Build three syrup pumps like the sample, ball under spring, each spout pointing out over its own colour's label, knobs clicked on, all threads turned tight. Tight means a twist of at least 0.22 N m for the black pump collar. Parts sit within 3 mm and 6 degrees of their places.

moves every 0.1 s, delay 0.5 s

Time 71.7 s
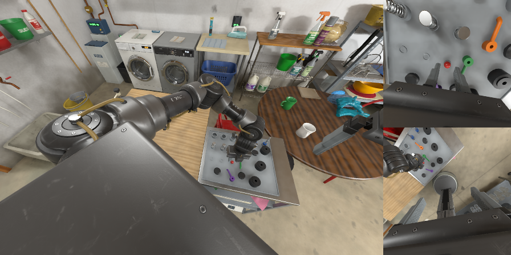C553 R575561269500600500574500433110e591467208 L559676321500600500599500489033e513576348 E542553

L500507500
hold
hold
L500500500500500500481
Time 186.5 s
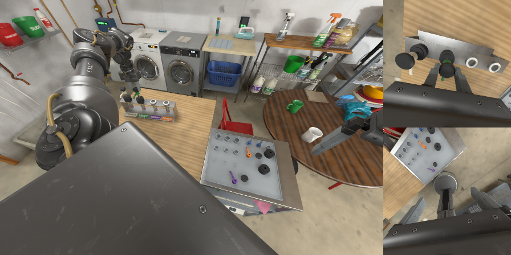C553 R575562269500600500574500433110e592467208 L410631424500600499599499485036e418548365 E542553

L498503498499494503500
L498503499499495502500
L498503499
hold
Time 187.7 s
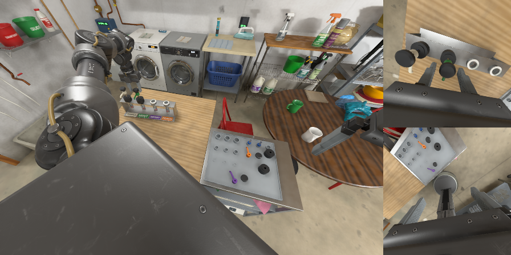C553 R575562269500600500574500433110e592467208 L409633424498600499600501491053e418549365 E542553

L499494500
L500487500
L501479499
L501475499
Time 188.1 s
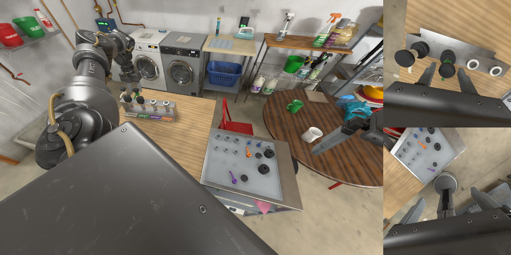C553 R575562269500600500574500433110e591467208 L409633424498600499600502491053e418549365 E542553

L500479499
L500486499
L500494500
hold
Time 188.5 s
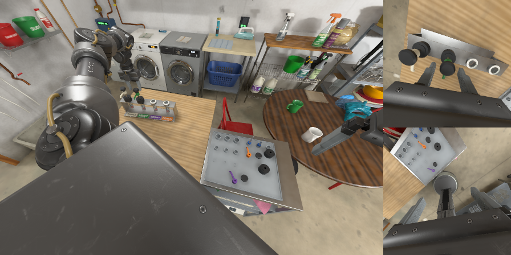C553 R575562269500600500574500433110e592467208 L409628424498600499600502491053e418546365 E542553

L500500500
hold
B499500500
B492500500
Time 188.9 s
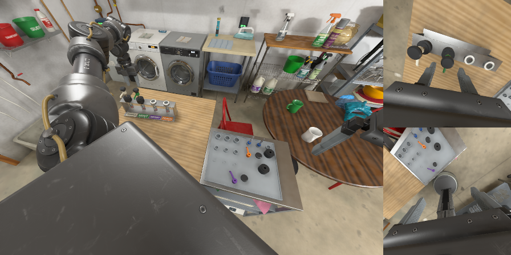C553 R575562269500600500574500433110e592467209 L409622424498600499600502491053e418543365 E542553

B478500500
B462500500
B450500500
B445500500
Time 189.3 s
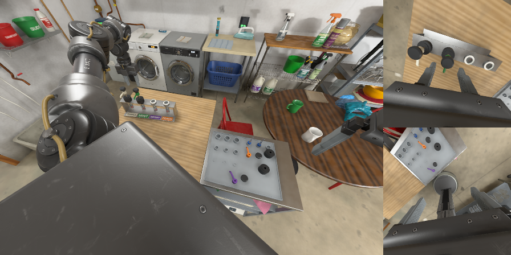C553 R575562269500600500574500433110e591467208 L409622424498600499600502491053e419543365 E542553

B444500500
B448500500
B457500500
B471500500
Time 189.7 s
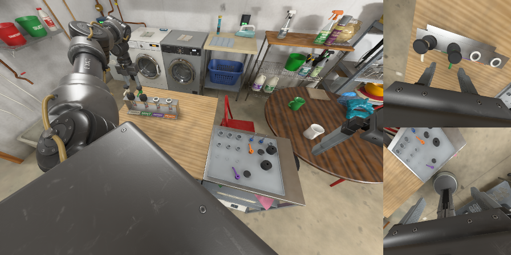C553 R575562269499600499574500433110e590467207 L408622424498600498600502491053e417543364 E542553

B488500500
B498500494
B501500483
B500500468
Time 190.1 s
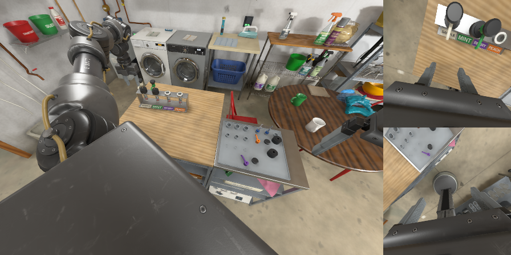C553 R576561269500600500574500433110e593467210 L409621425498600499600502491053e420543367 E542553

R502500498 L503499499 B500500455
B500500445
L501497498 B500500436
R501500498 L502499500 B500500429
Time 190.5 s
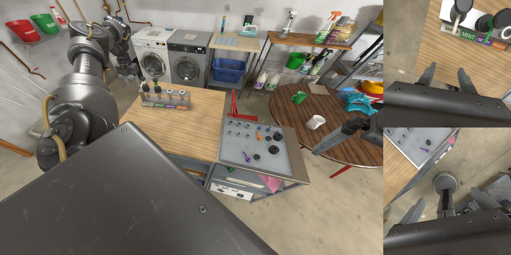C553 R575562269500600500574500433110e592467208 L409622424498600499600502491053e419543365 E542553

B500500425
B500500425
B500500425
B500500428
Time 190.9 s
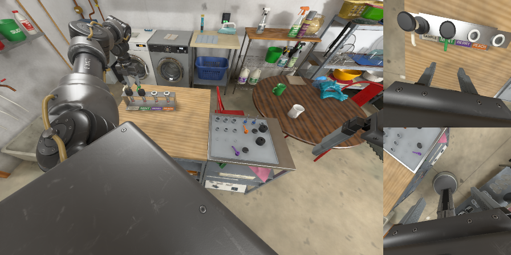C553 R576562269500600500574500433110e592467209 L409621425498600499600502491053e419543366 E542553

B500500434
B500500443
L499500500 B500500455
B500500466
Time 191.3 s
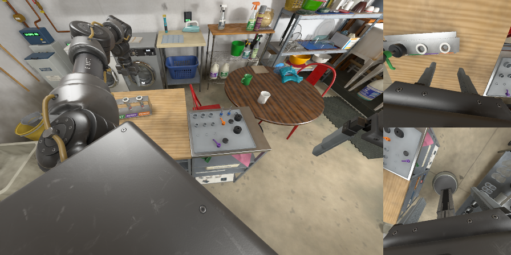C553 R575562269500600500574500433110e592467207 L410622424498600499600502491053e419543365 E542553

R498500501 L497501500 B500500478
hold
R498499501 L497500499 B505500507
B512500522
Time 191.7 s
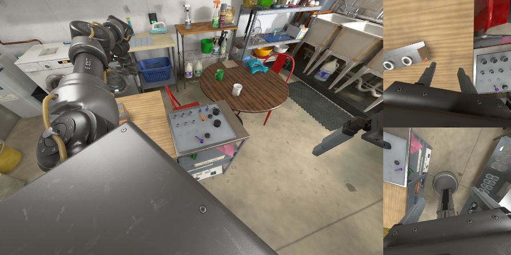C553 R575562269500600500574500433110e591467208 L409621425498600499600502491053e419543366 E542553

L498501501 B520501536
L500502503 B527501548
L500502502 B534502558
R501501503 B538502566
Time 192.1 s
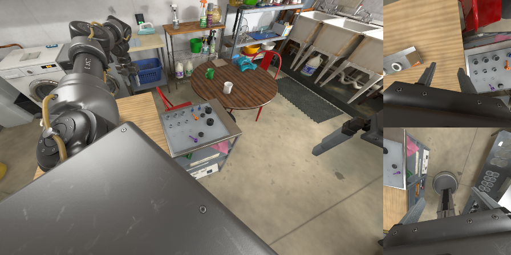C553 R575562269500600500574500433110e592467209 L409621425498600499600502491053e419543366 E542553

L498501500 B542503572
B544503575
B543503575
R499500501 B542503573
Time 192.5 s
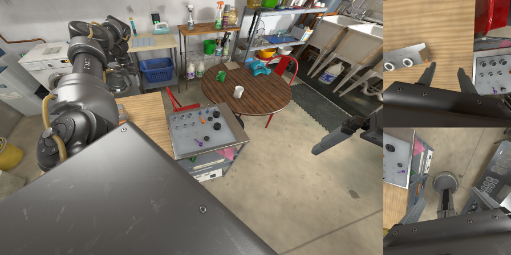C553 R575562269500600500574500433110e591467209 L409621424498600499600502491053e418543365 E542553

B539503568
B535502559
B530502550
R499499497 L501498498 B522501538
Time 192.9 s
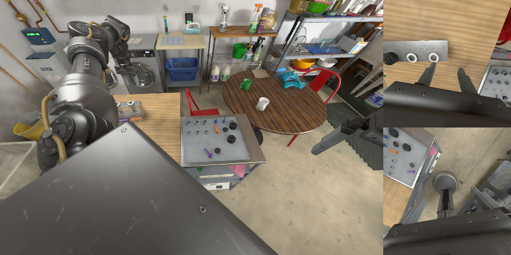C553 R575562269500600500574500433110e591467208 L408622424498600499600502491053e418543365 E542553

L501498498 B514501526
L501498498 B507501512
R500499495 L501498498
hold
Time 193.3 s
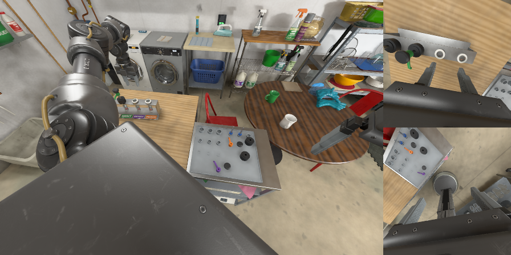C553 R575562269500600500574500433110e591467208 L408622424498600499600502491053e418543364 E542553

R501500498
hold
hold
hold
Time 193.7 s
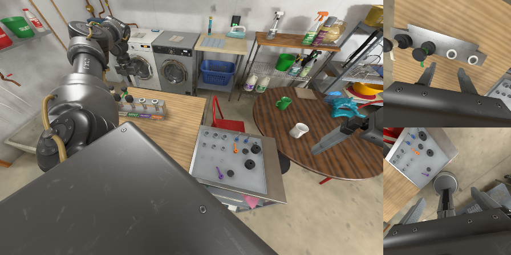C553 R575562269500600500574500433110e592467208 L409622424498600499600502491053e419543365 E542553

hold
hold
hold
hold
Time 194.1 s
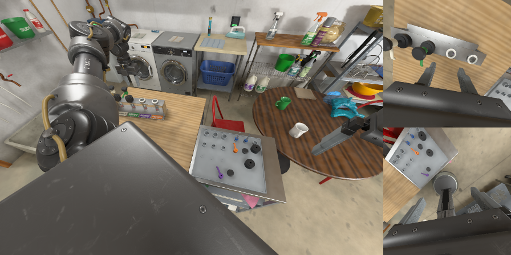C553 R575562269500600500574500433110e592467208 L409622424498600499600502491053e419543365 E542553

L508497498500500500473 B500500500
L519495496
L538497491
L555502486
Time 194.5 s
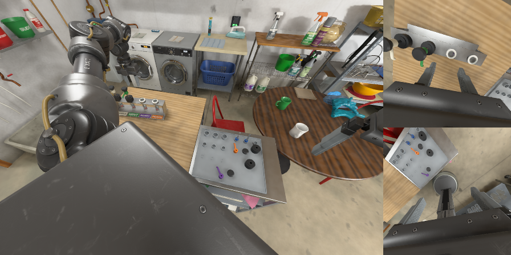C553 R575562269500600500574500433110e592467208 L409622424498600499600502491053e419543365 E542553

L563506484
L565509483
L567510483500501499500e514498506
L566510482e521493508
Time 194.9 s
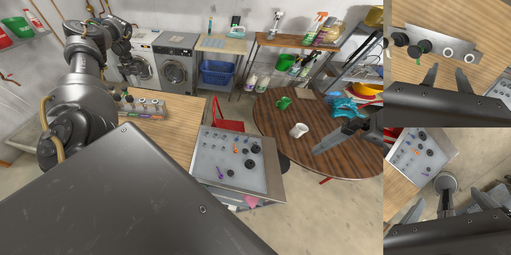C553 R575562269500600500574500433110e592467208 L417621422498600499600502491027e416542363 E542553

L565510481e528493510
L565510480
L565510479
L565510478
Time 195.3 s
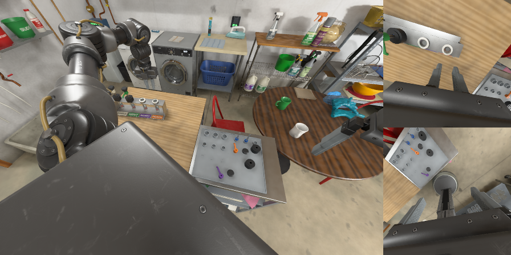C553 R575562269500600500574500433110e592467208 L444624416498600500600502491026e417542365 E542553

L564510478
L563510477500501499500
L562510476
L562509475e548503503
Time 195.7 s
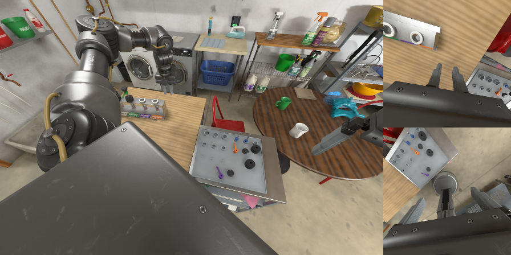C553 R575562269500600500574500433110e592467208 L471628407498600500600502490026e430540369 E542553

L562509474e552502500
L561509473
L561510472
L561510471
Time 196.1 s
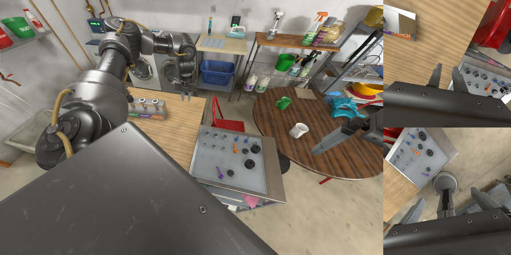C553 R575562269500600500574500433110e592467208 L498632398499600500599501489026e448542372 E542553

L560510470500501499500
L559510470
L559513469
L558515469
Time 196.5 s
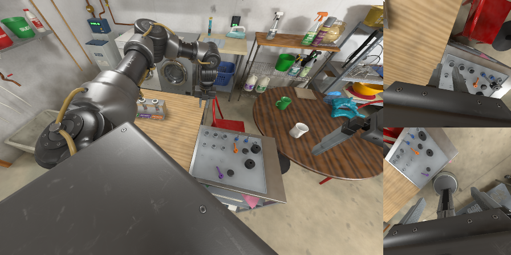C553 R575562269500600500574500433110e591467208 L524636386499600500599501490026e471544371 E542553

L553517472
L548519474
L537522480
L527524485
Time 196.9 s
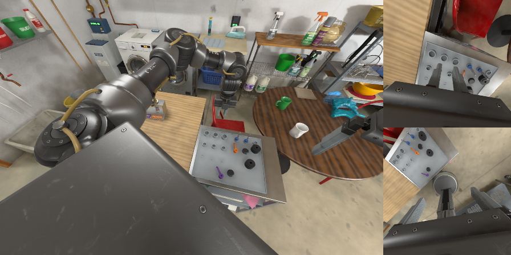C553 R575562269500600500574500433110e592467208 L550641373499600499599501489026e495550364 E542553

L515522492
L507519497
L502514500
L500508500
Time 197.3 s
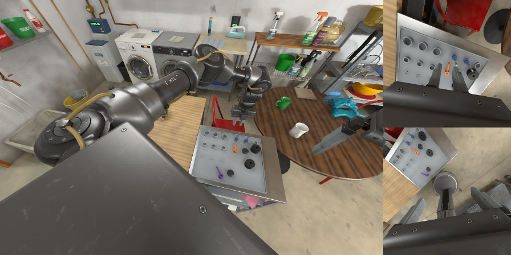C553 R575562269500600500574500433110e591467208 L569649363499600499599501489026e515557351 E542553

hold
hold
L500500500
hold
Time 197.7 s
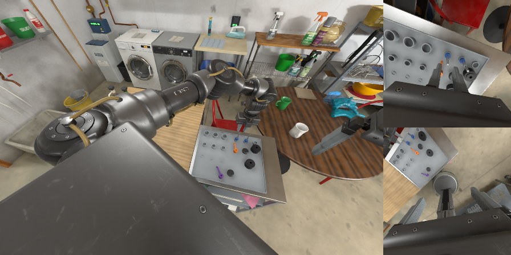C553 R575562269500600500574500433110e591467208 L574658360499600499599501489026e521564344 E542553

hold
L501508501
L501517501
L501526500
L501528500
L500525500501500499500
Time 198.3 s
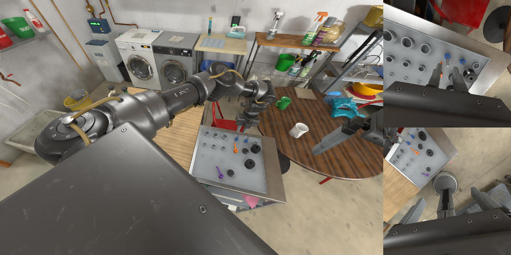C553 R575562269500600500574500433110e591467208 L574659360500600500599500489026e521564345 E542553

L500518500
L499509501
L500503500
hold
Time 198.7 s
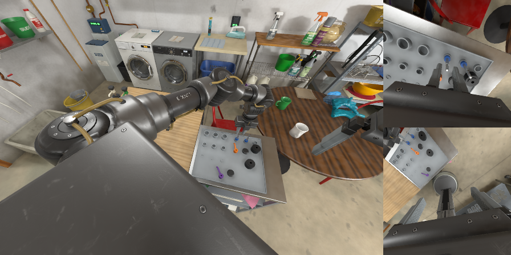C553 R575562269500600500574500433110e592467208 L574666361499600499599501489026e523572340 E542553

L500500499500500500481
hold
hold
hold
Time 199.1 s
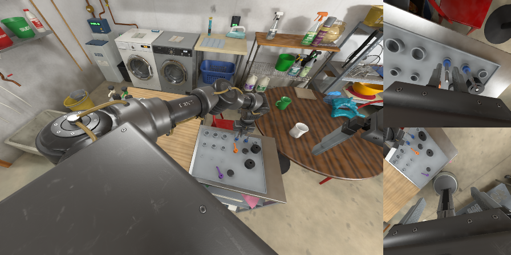C553 R575562269500600500574500433110e592467208 L574673361500600500599500489026e524575338 E542553

hold
hold
L500489500500500500497
L499479501
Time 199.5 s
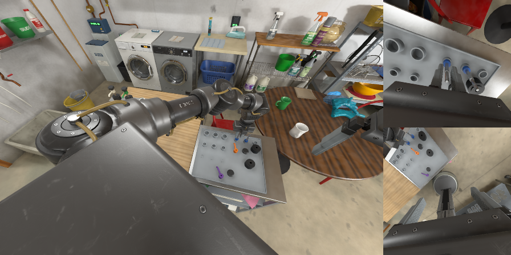C553 R575562269500600500574500433110e591467208 L574673361500600500599500489009e524575338 E542553

L493472504500500500497
L484472505
L472472511
L460474515
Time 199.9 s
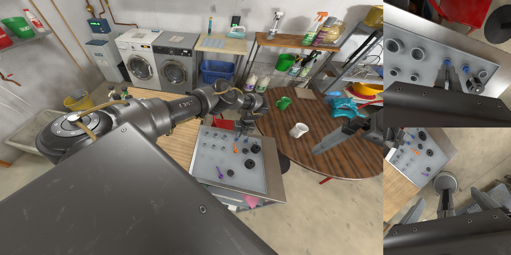C553 R575562269500600500574500433110e591467208 L574672360500600500599500489009e523574339 E542553

L449476520
L442478522
L439481524e440480530
L438483523
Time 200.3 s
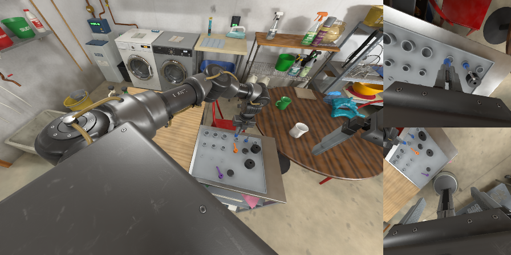C553 R575562269500600500574500433110e591467208 L568660363500600501599500489009e514565351 E542553

L437484524499501501500
L439486523
L437487524
L437486524
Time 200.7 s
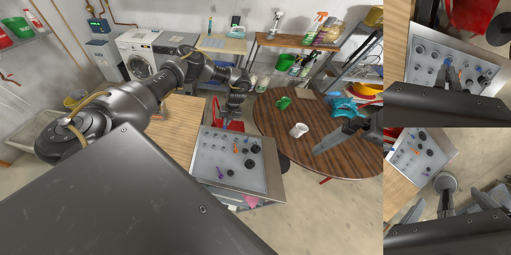C553 R575562269500600500574500433110e592467208 L545651372501600501599499489009e490556365 E542553

L438486524
L438486524e445488498
L438486524e447489495
L438486524e450491492
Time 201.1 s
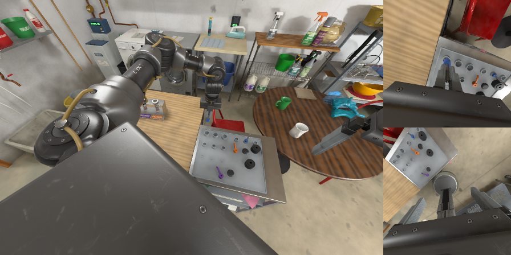C553 R575562269500600500574500433110e592467208 L519644382500600500599500488009e464551372 E542553

L438486524
L438487524
L438486524
L438486524
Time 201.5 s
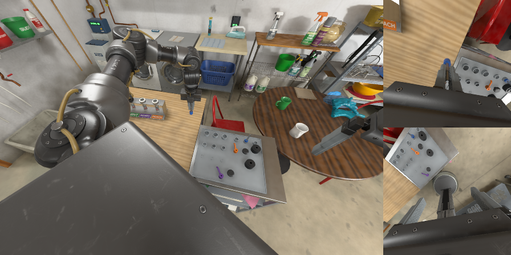C553 R575562269500600500574500433110e592467208 L493639393500600500599500488009e441547371 E542553

L439486524
L438486524
L438488524
L438491525
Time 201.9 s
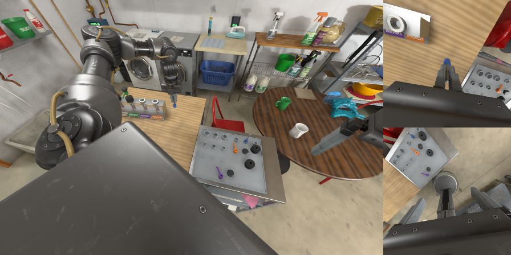C553 R575562269500600500574500433110e592467209 L466633403500600500599500488009e422545367 E542553

L442495523
L448499521
L458506517501501501500
L468511514
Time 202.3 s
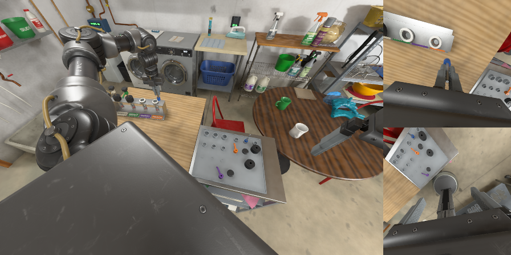C553 R575562269500600500574500433110e592467209 L440628413501600500599499488009e412545362 E542553

L481516509
L492518505e507507504
L498514501
L500506500
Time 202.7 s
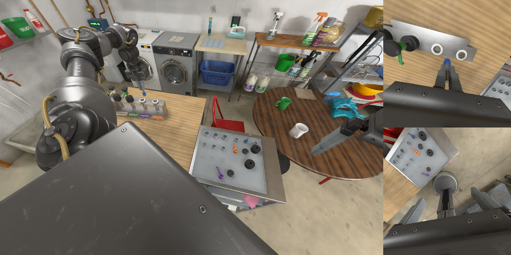C553 R575562269500600500574500433110e592467208 L418628422501600500599499487009e413546363 E542553

L500502500
hold
hold
hold
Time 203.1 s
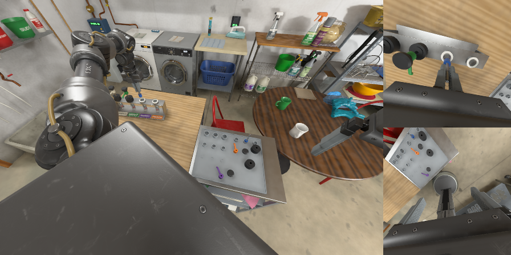C553 R575562269500600500574500433110e592467208 L413634424500600500599500487009e416549364 E542553

L500504501
L500510502
L500515501
L500518501
L500517500
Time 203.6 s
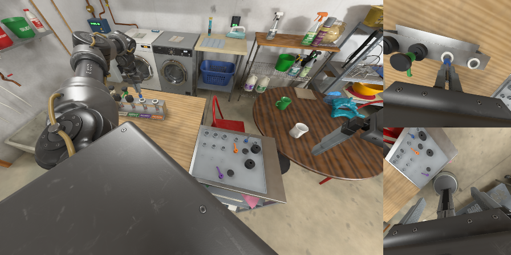C553 R575562269500600500574500433110e592467208 L413635424500600500599500487009e417549365 E542553

L500513499
L500506499
hold
hold
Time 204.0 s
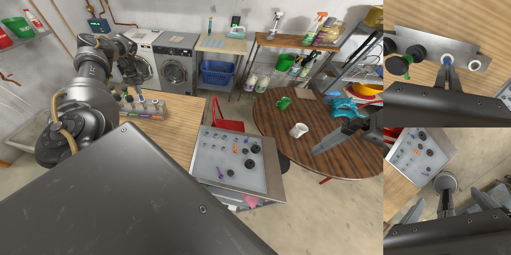C553 R575562269500600500574500433110e592467208 L412639425500600500599500487009e419553366 E542553

L500500500500500500517
hold
hold
L500499500
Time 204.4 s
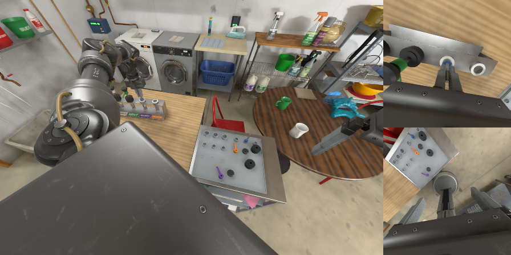C553 R575562269500600500574500433110e592467208 L413644425500600500599500487009e419555366 E542553

hold
hold
hold
L500490500
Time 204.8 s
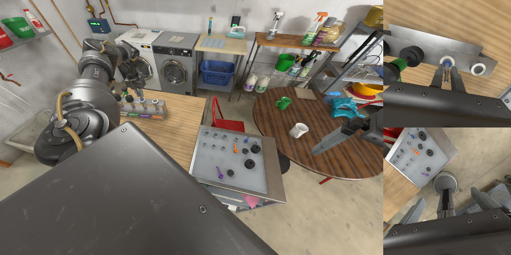C553 R575562269500600500574500433110e592467208 L412644425500600500599500487026e419555366 E542553

L500479500
L500470499
L502468498
L510472494500498500500
L521481487499496500540
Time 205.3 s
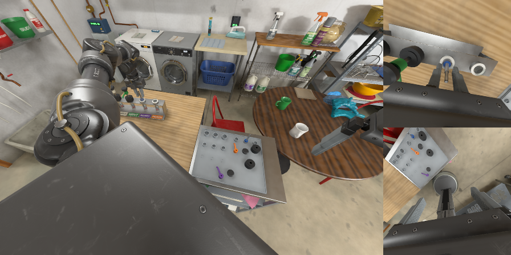C553 R575562269500600500574500433110e592467208 L412644425500600500599500487026e419554366 E542553

L535491477499494500540
L548498470500492500539
L556503466500490500500
L558506464500489499500e496499497
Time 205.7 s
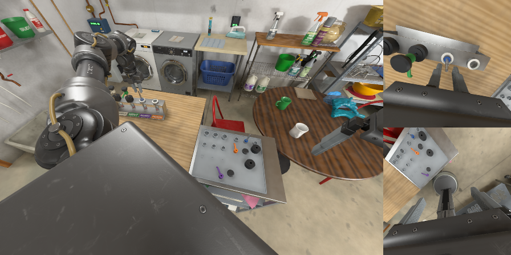C553 R575562269500600500574500433110e592467208 L413632425500600501599500487026e416547364 E542553

L560509463499489499500
L559510463499489499500
L560511462499489500500
L559510463499488500500
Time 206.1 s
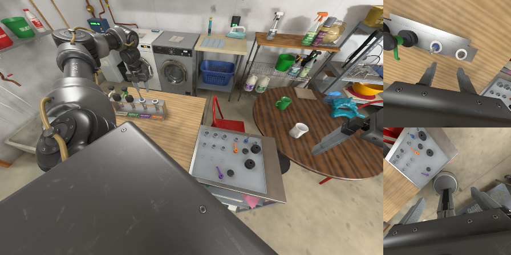C553 R575562269500600500574500433110e592467208 L429628415500600501600500497064e407546360 E542553

L559510463499488499500
L559510463499489499500e536499515
L559510463499489499500e544500515
L559510463499489500500e548502515
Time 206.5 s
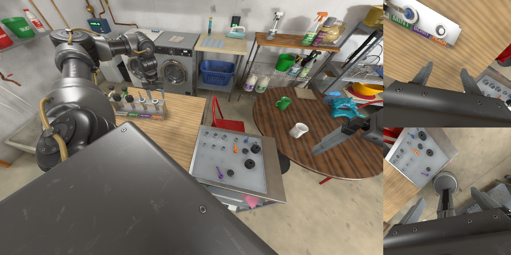C553 R575562269500600500574500433110e591467208 L453632400500600501599500513067e411546362 E542553

L558510463500489500500e552503513
L557509464500489499500e555505509
L558509463499489499500e559505506
L557509464499489500500
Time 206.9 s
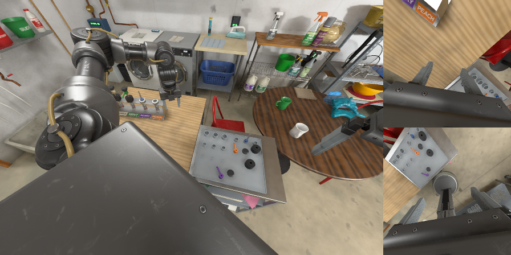C553 R575562269500600500574500433110e592467208 L478636384500600501596500529067e427546368 E542553

L557509464500489500500e565501498
L558510463500489499500e567500492
L558509464500489499500
L557509464500489500500
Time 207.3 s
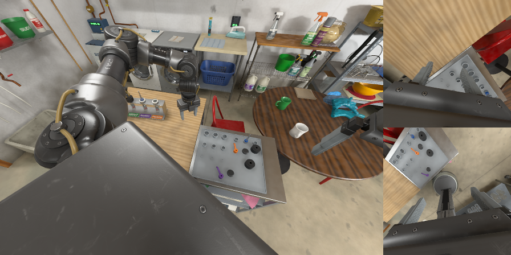C553 R575562269500600500574500433110e592467208 L502640369500600500590500544067e450548372 E542553

L557510464500489500500
L557512465500490499500
L556514466500490499500e557512470
L555516465500489500500
